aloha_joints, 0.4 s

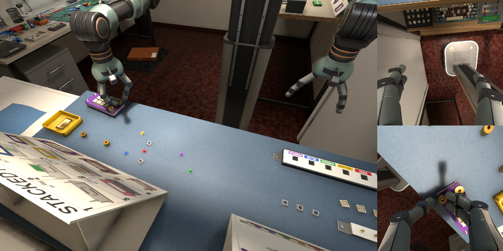R joints -9 24 103 24 -93 41, 372 -351 54, 0 0 -100, 81 -59 0, 21, tips 0 -19 145, 12 18 147, -12 18 147. L joints -46 12 132 9 -85 90, 173 263 62, -1 -1 -100, -13 -99 1, 126, tips 0 75 145, 12 -74 147, -12 -74 147. Torso joints 902. Base. Camera 749 74 471, -61 -27 -75, -37 93 -3
[-0.806, 0.206, 2.302, 0.151, -1.492, 1.576, 1.00, 0.000, 0.075, 0.145, 0.012, -0.074, 0.147, -0.012, -0.074, 0.147, -0.156, 0.426, 1.802, 0.425, -1.621, 0.722, 0.16, 0.000, -0.019, 0.145, 0.012, 0.018, 0.147, -0.012, 0.018, 0.147, 0.902, 0.000, 0.000, 0.000]

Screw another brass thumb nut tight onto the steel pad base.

[-0.806, 0.205, 2.302, 0.149, -1.492, 1.576, 1.00, 0.000, 0.075, 0.145, 0.012, -0.074, 0.147, -0.012, -0.074, 0.147, -0.159, 0.437, 1.801, 0.433, -1.615, -0.210, 0.16, 0.000, -0.019, 0.145, 0.012, 0.019, 0.147, -0.012, 0.018, 0.147, 0.902, 0.000, 0.000, 0.000]
